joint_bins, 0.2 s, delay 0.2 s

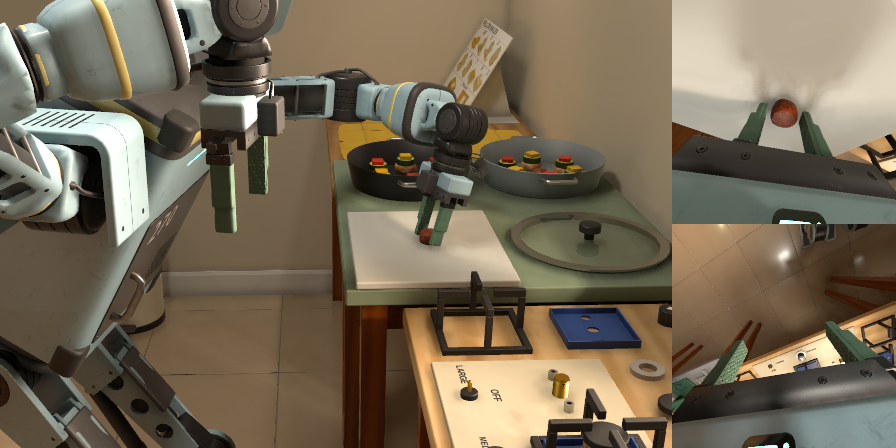R joints 28 118 33 116 -49 102 -140, 339 -366 311, 0 0 -100, 0 100 0, 110. L joints 108 52 -81 96 100 -95 -101, 489 272 31, -23 -16 -96, 56 -83 0, 46. Torso joints 382. Base. Camera 606 -1213 629, -18 91 -36, 98 19 0

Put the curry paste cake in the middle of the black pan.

127 128 128 128 128 128 128 255 131 130 122 142 111 134 139 106 129 128 128 128
